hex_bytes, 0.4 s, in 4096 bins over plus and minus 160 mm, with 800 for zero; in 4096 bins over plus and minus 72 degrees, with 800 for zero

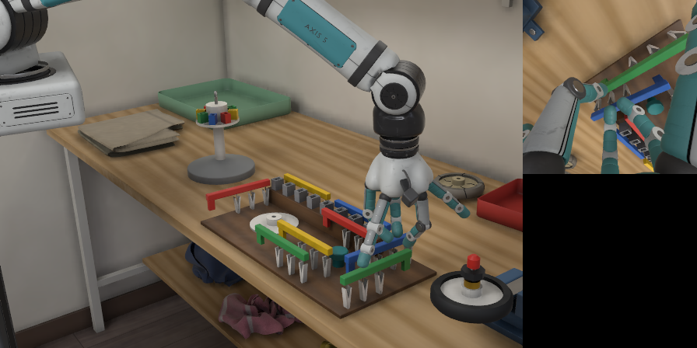R 202 506 992, 4 100 5, -56 -2 83, 20, tips 0 -18 147, 112 -36 129, 11 14 146, -10 15 146, -112 -36 129. Base. Camera 1387, -2 36 93, 100 5 0

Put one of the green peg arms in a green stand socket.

8078008FF8027F37FFDEE800800800800800800800800800800800800800800800800800800
